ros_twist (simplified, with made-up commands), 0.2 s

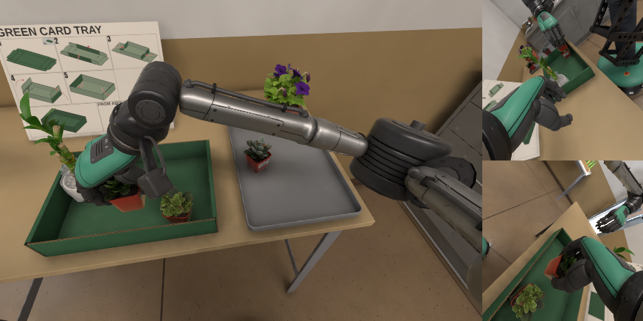R 399 143 942, 20 2 -98, -13 99 -1, 45, tips 15 13 124, 21 74 125, 4 73 125, -13 74 122, -27 82 109. L 483 472 963, 0 -7 -100, 2 100 -7, 37, tips 15 -21 124, 21 -73 126, 4 -73 125, -12 -73 121, -27 -75 109. Base. Head -10 40. Camera 143 -14 1283, 66 -13 -74, -17 -98 2

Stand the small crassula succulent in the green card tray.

right_twist: {linear: {x: 0.004, y: 0.096, z: -0.172}, angular: {x: 0.00, y: 0.00, z: 0.00}}
right_gripper: {position: 0.030}
right_thumb: {thumb_x: 0.000, thumb_y: 0.000, thumb_z: 0.000}
right_index: {index_x: 0.000, index_y: 0.000, index_z: 0.000}
right_middle: {middle_x: 0.000, middle_y: 0.000, middle_z: 0.000}
right_ring: {ring_x: 0.000, ring_y: 0.000, ring_z: 0.000}
right_little: {little_x: 0.000, little_y: -0.009, little_z: 0.000}
left_twist: {linear: {x: 0.000, y: 0.000, z: 0.000}, angular: {x: 0.00, y: 0.00, z: 0.00}}
left_gripper: {position: 0.037}
left_thumb: {thumb_x: 0.000, thumb_y: 0.000, thumb_z: 0.000}
left_index: {index_x: 0.000, index_y: 0.000, index_z: 0.000}
left_middle: {middle_x: 0.000, middle_y: 0.000, middle_z: 0.000}
left_ring: {ring_x: 0.000, ring_y: 0.000, ring_z: 0.000}
left_little: {little_x: 0.000, little_y: 0.000, little_z: 0.000}
cmd_vel: {linear: {x: 0.000, y: 0.000}, angular: {z: 0.00}}
head: {pan: 0.00, tilt: 0.00}
